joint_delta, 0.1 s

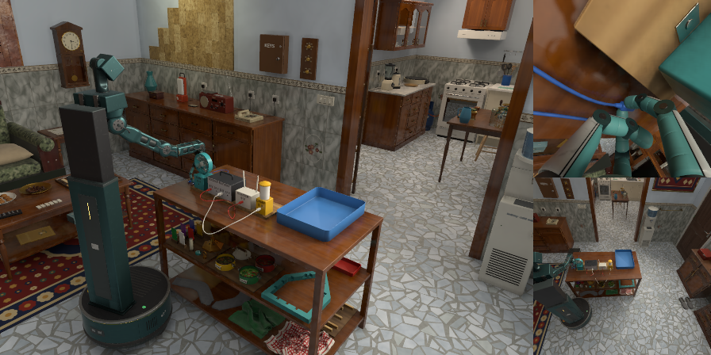R joints 24 48 41 4 -78 161, 527 -212 11, -47 5 -88, -88 8 47, 20, tips 0 30 106, 11 6 149, -11 7 150. Torso joints 654. Base. Camera -1513 -1457 1040, 87 32 -39, 36 -93 3

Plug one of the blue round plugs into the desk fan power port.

R500500503500498500502i477486482m524486482
